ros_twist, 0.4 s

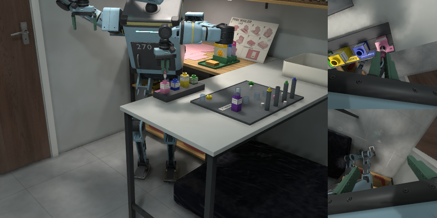R 268 -360 338, 0 0 -100, 0 -100 0, 110. L 429 128 158, 0 0 -100, 37 -93 0, 11. Base. Camera 2261 421 736, -91 -15 -40, -16 99 0

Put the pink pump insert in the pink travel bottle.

right_twist: {linear: {x: 0.000, y: 0.000, z: 0.000}, angular: {x: 0.00, y: 0.00, z: 0.00}}
right_gripper: {position: 0.110}
left_twist: {linear: {x: 0.000, y: 0.000, z: -0.083}, angular: {x: 0.00, y: 0.00, z: 0.00}}
left_gripper: {position: 0.007}
cmd_vel: {linear: {x: 0.000, y: 0.000}, angular: {z: 0.000}}
